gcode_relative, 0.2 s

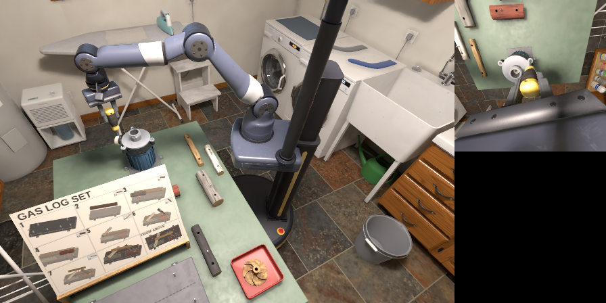R 636 156 1128, 0 1 -100, 76 65 1, 31. Base. Camera 197 848 1724, 0 -68 -74, -100 -4 5

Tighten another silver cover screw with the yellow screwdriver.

G91 G1 X2.5 Y0.7 Z-0.1 A0.1 B0.5 C-25.7 S21.6
